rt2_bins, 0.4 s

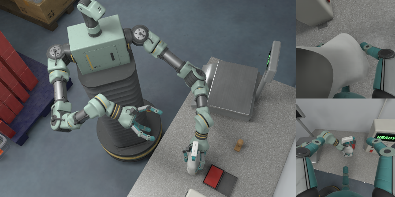R 585 151 400, 43 78 -45, 58 -62 -53, 115, tips 0 -66 147, 57 33 147, -57 33 147. L 684 322 83, 49 -29 -82, -50 -86 0, 73, tips 0 49 146, 37 -21 146, -37 -21 146. Camera 1108 111 1497, -52 4 -86, 24 97 -10

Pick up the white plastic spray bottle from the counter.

0 128 128 128 128 128 128 48 128 128 128 128 128 128 128 128 128 128 128 128 128 128 128 139 128 130 128 122 132 128 129 129 128
